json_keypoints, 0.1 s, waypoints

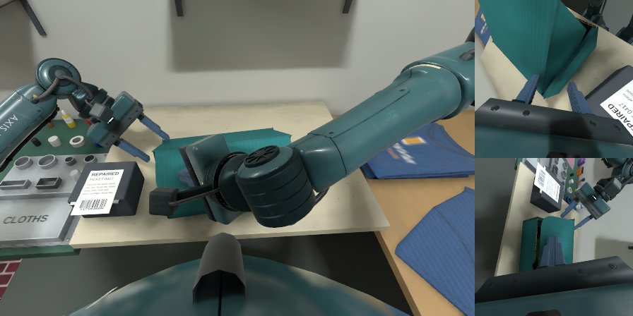R 350 68 188, 56 55 -61, 54 32 78, 0. L 492 167 120, -5 -61 -79, -45 72 -53, 57. Base. Head -3 48. Camera 107 -4 496, 67 -4 -74, -5 -100 0
{"right": {"points": [282.6, 1.8, 261.5, 345.1, 65.1, 180.3, 355.8, 71.4, 196.0]}, "left": {"points": [497.8, 239.9, 215.5, 475.1, 194.4, 100.3, 509.6, 139.4, 140.7]}, "base": [0.0, 0.0, 0.000], "head": [-0.053, 0.838]}

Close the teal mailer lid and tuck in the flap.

{"right": {"points": [292.6, 1.4, 236.6, 353.8, 63.9, 153.6, 367.0, 71.6, 172.7]}, "left": {"points": [497.9, 239.7, 215.7, 475.1, 194.4, 100.5, 509.5, 139.4, 140.5]}, "base": [0.3, 0.0, 0.000], "head": [-0.054, 0.830]}
